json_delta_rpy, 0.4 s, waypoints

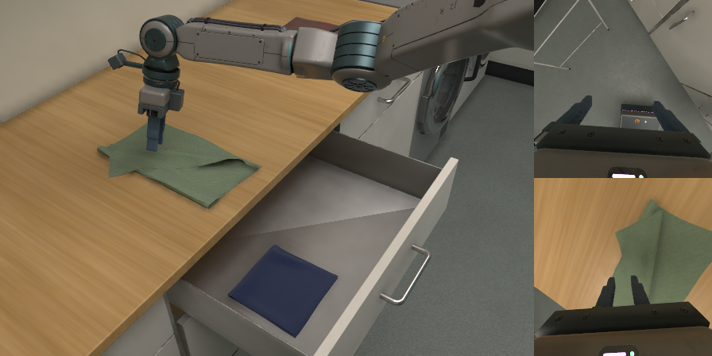R 601 -662 952, 26 19 -95, -22 -94 -24, 28. L 724 239 900, 0 0 -100, 0 -100 0, 110. Camera 486 177 1534, -10 -76 -65, -99 16 -4

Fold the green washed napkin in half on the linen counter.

{"right": {"position": {"x": 83.6, "y": -5.6, "z": -0.6}, "rotation": {"roll": -14.2, "pitch": -3.1, "yaw": 12.2}}, "left": {"position": {"x": 0.3, "y": 0.1, "z": -0.4}, "rotation": {"roll": -0.1, "pitch": 0.0, "yaw": 0.0}}}
